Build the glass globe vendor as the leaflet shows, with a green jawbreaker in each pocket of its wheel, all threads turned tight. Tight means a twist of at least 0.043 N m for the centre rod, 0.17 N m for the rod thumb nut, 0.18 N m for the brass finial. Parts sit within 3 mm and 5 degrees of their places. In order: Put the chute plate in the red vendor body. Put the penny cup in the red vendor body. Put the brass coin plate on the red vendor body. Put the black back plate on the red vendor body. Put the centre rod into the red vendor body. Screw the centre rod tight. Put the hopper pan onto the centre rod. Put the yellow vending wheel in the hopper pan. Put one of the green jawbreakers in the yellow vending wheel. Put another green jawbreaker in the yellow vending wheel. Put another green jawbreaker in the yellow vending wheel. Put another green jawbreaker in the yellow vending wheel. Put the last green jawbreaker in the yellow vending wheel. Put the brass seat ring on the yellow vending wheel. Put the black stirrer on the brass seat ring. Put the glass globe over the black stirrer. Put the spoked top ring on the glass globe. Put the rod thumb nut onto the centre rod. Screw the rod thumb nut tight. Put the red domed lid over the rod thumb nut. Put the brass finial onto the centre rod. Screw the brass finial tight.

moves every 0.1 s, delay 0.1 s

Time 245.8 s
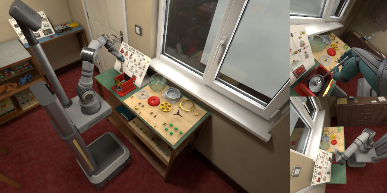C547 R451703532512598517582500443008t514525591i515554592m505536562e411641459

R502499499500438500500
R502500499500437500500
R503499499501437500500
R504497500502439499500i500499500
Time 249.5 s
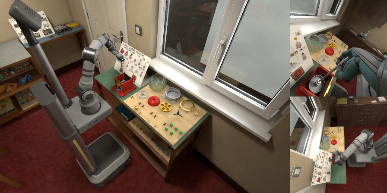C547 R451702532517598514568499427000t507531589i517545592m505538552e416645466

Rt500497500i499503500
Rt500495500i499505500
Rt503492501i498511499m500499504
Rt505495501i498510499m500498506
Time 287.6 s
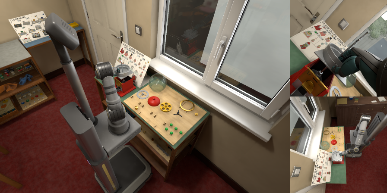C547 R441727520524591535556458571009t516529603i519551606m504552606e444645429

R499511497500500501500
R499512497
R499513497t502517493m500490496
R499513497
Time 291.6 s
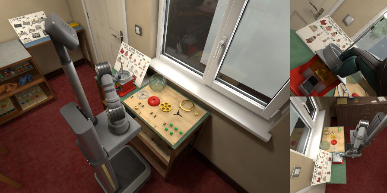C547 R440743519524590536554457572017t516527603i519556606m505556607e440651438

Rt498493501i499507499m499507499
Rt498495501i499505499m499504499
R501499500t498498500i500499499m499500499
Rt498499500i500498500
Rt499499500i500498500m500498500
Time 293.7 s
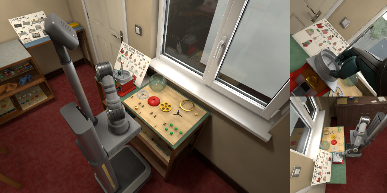C547 R444728519524590536554457572028t513519604i518560605m504559605e445645428

R543434498
R538442498
R529455498
R518472498
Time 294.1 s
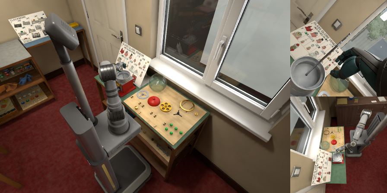C547 R456709519524590536554457572028t513519604i518560605m504559605e452639416

R510485499
hold
hold
hold
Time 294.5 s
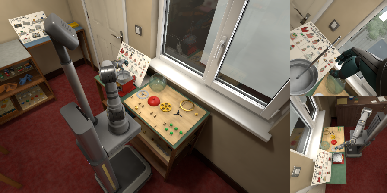C547 R458706518524590536554457572028t513519604i518560605m504559605e453639413

hold
Rt500499500i500501500m500501500
Rt499493502i500509502m500505501
Rt499482502i501519502m500515502
Rt500475500i502522500m501523501
Rt501478497i502520497m502524499
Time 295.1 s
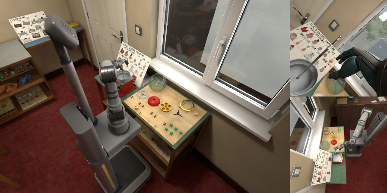C547 R458706518524590536554457572060t512503606i519578607m504574607e452639413

hold
hold
hold
hold
R504500508499499501500t500505501i500494501m500495500
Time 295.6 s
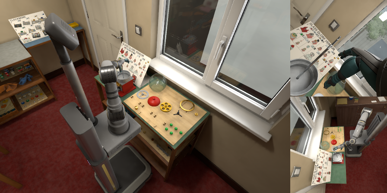C547 R458706518524590536554457572081t513490603i520589604m506589605e452639413

R508499518499498501500t500510501i500489501m500489500
R516498535498497502500t500513501i500488501m500489500
R524498547497494502500t500512500i500493499m500489500
R534498549495491504500t499511500i500493499m500488500
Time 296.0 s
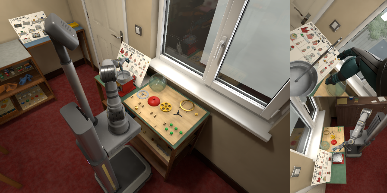C547 R460705525522591535553459574064t513501605i520576606m505578605e452640419

R543500543494487505500t499512500i500491500m500488500
R549504528492484507500t500505500i500489500m500489500
R552509513492482508500t500504500i500496500m500495500
R554513500492481508500t500503500i500495500m500497500
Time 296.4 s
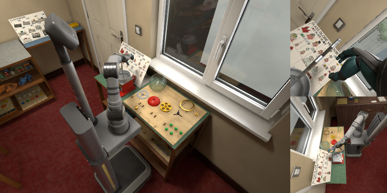C547 R474708537511596527543471585040t513512605i520565606m505564606e457643427

R555519488492481508500t500503500e547504498
R556523479492481509500t500499500i500499500e555506493
R556530469492481509500t500505499i500497499m500497499e562510486
R555535461492481509500t500502500i500499500m500499500
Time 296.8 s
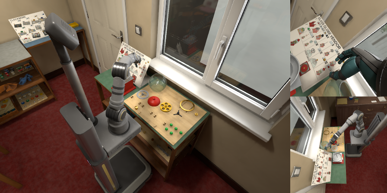C547 R489714533499598519529482594037t513514605i520563606m505563606e473645426

R553539454493482509500
R551541449493483508500i500501500m500501500
R548542445494485507500
R546543443494487506500
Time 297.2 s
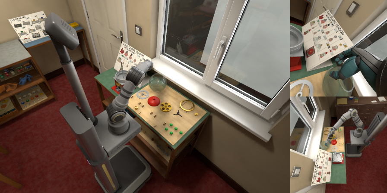C547 R505727519488599509512492599034t513516605i520562605m505562605e493652418

R545542442495489505500
R545542441496491504500
R547541441497493503500
R548539441497495503500
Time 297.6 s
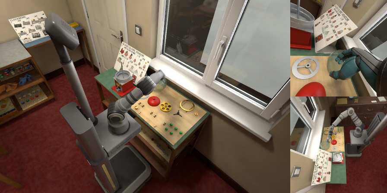C547 R521742498481598502500498600034t513516605i520563605m505562605e505660407

R549538442497496502500
R550537443498497502500
R548536447498497501500
R543535453
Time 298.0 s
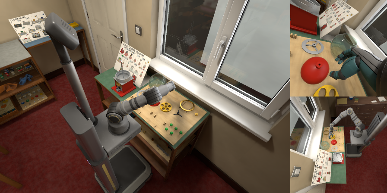C547 R535752482479598500496500600034t513516605i520563605m505562605e512670398

R532530465
R520523478
R510514489
R504507495
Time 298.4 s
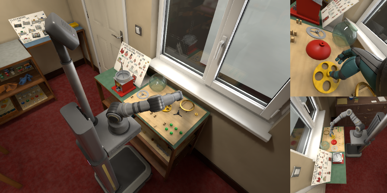C547 R545762471479598498495500600034t513516605i520563605m505562605e515677395

hold
hold
hold
hold
hold
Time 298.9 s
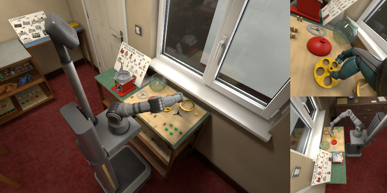C547 R545763470479598498495501600034t513516605i520563605m505562605e515677395

hold
hold
R500499501
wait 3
R500503500
R500507501
R499514501500499500500
R499519501
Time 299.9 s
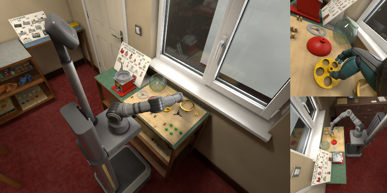C547 R545764470479598498495501600034t513516605i520563605m505562605e516678395

R499520501
R499517500
R499511500
R499506500501500500500
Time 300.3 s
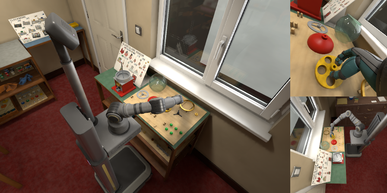C547 R545770471479598498494501600034t513516605i520563605m505562605e517682396

hold
R500501500
hold
Rt500504500i500497500m500497500
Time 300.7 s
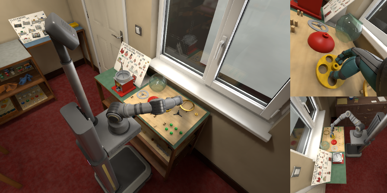C547 R545771471479598499494500600034t513516605i520563605m505562605e517682395

Rt500506500i500495500m500495500
hold
Rt500505500i500495500m500495500
Rt500505500i500495500m500495500
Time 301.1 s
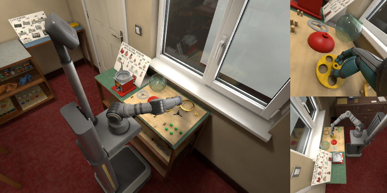C547 R545771471479598499494500600023t513522605i520558605m505557605e517682395

Rt500505500i500495500m500495500
Rt500499500i500495500m500495500
Rt500499500i500495500m500495500
Ri500495500m500494500
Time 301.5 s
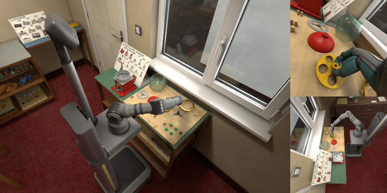C547 R545771471479598499494500600017t513522605i520552605m506552605e517682395

Rm500495500
Ri500500499m500495500
Rt501509498i499497499m500498499
Rt501515496i499494498m499497498
Rt502520494i499491497m499494496
Rt501513496i499494498m500496497
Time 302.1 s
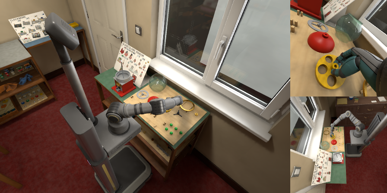C547 R545771471479598499494500600011t512524604i520549605m505548605e517682395

R500497501m500496498
R500494501
R500487500t502512497
R500482500
R500481500
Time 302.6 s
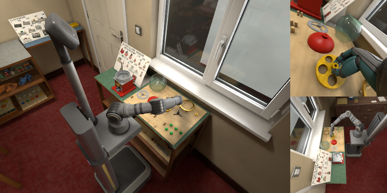C547 R545769471479598499494500600012t512525604i520550605m505548605e517680395

R500483500i499493498
Rt502514496i499492497m500494497
Rt502516495i498491497
Rm499493497
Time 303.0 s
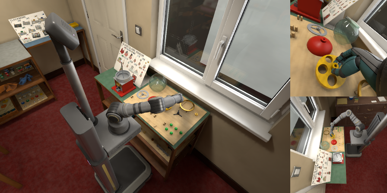C547 R545764471479598499494500600012t512525604i520550605m506548605e516678395

hold
hold
R495494505
R489487512
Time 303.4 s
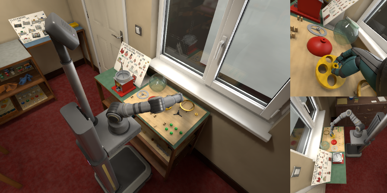C547 R545764471479598499494500600011t512525604i520550606m505548605e516678395

R477474523
R467463533
R458455540
R452450543
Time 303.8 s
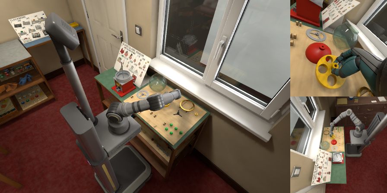C547 R538756478479598499494500600011t512525604i520550606m505548605e512670398

R450447544500500501500
R450445544
R451444544
R452443544500501501500
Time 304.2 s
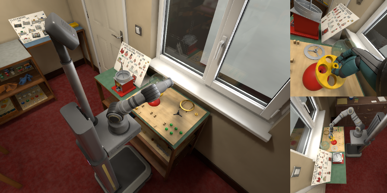C547 R520737494479598499494500600011t512525604i520550606m505548605e504659405

R452442544
R453441543
R453439542501500502500
R453439539
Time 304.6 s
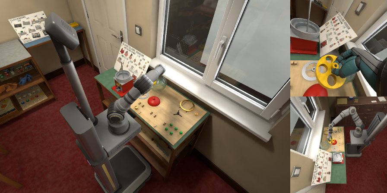C547 R507721506478598499495500600011t512525604i520550606m505548605e494651412

R452438537
R451438535
R448438533
R446439530
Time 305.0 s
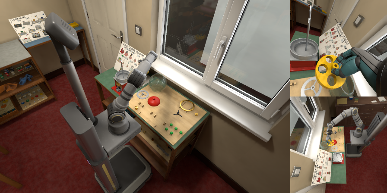C547 R490700520477597499495500600011t512525604i520550606m505548605e485647419

R442442527500501501500
R438446523
R433454520
R431464517501500501500
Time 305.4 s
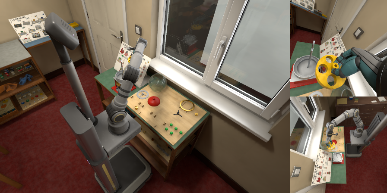C547 R473684527476597498495500600011t512525604i520550606m505548605e478646425

R438479513
R450492510
R469501506t501516495i499490496m500494497
R484506503
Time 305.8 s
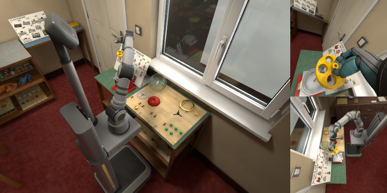C547 R454678532476597499495500600011t512525604i520550606m505548605e473646429

hold
hold
R501500499
hold
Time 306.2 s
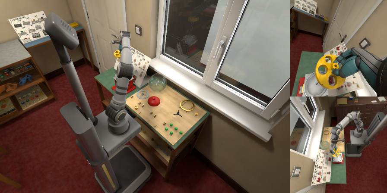C547 R451680532475597499495499600011t511525604i521549605m505548605e472646429

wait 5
R502499498t504516495
hold
hold
hold
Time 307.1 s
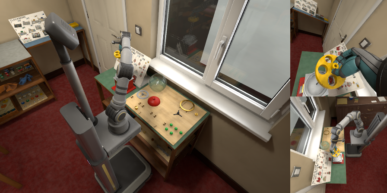C547 R452680532475597499495499600011t512525604i521549605m505548605e472646429

hold
R501500499500501500500
R501501499500502499500
R501503499500503499500
R500504499500504499500
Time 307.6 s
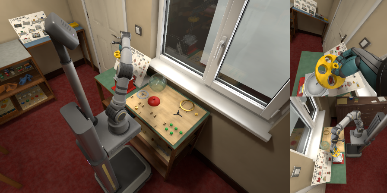C547 R452680532476597500496500600011t512525604i521549605m505548605e472645428

R500507499500504499500
R500508499
R501508499
R501506500
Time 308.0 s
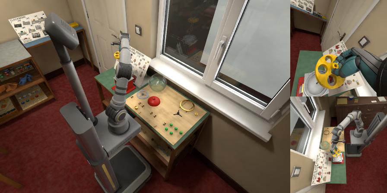C547 R451683532477597500500500600011t512525604i521549605m505548605e471645428

hold
hold
R502500499
hold
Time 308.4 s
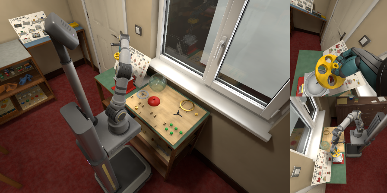C547 R451684532477597500500500600011t512525604i521549605m505548605e471645428

hold
R501499499
hold
Ri497490496
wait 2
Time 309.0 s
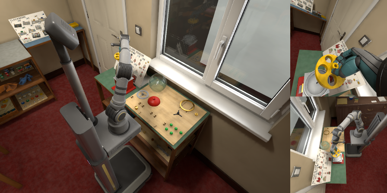C547 R451684532477597500500500600011t512525604i520550605m505547605e471645428

R501500499500500501500
R501502499500499503500
R501506499499498507500
R501509499499498509500
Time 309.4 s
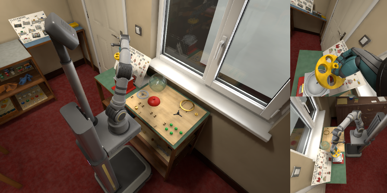C547 R451685532476597500500500600011t513525604i519550605m505547605e472645428

R501512499499498509500
R501514498499499507500
R500516498500499505500e510504500
R499517498
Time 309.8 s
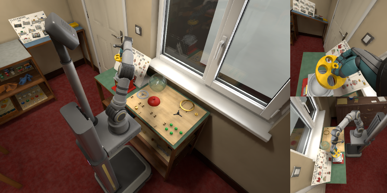C547 R452689532467594499498501600011t513525604i519550605m505548605e475646428

R499514499
R499510499
hold
R499509498
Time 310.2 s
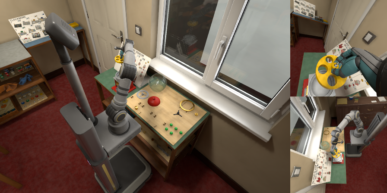C547 R452692532466594499498500600012t512525604i519549605m505548604e476647428

hold
R499500498
hold
hold
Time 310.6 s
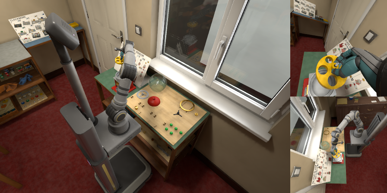C547 R452694532466594499498500600011t512525604i519549605m505548604e476647428

hold
R499502499
R499506499499499500500
R499515499
R499525499499498500500
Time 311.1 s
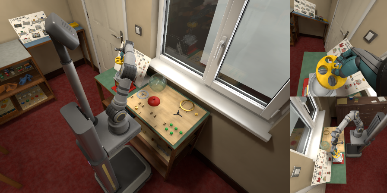C547 R451695532466594499497500600011t512525604i519549605m505548604e477647428

R499536498
R499545498
R499551498500499501500
R499554498
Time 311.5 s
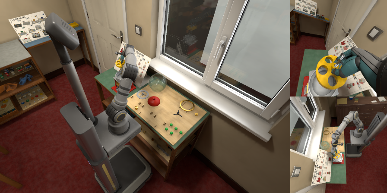C547 R452706532466594498496501600011t512525604i519549605m505548604e479649430

R499556498
R499557498
R498555498t502516495m500495498
R499553498
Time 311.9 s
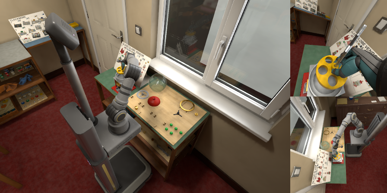C547 R452724532465594498495501600011t512525604i519549605m505548604e483654435

R499545498
R499536498
R499524498
R499515498
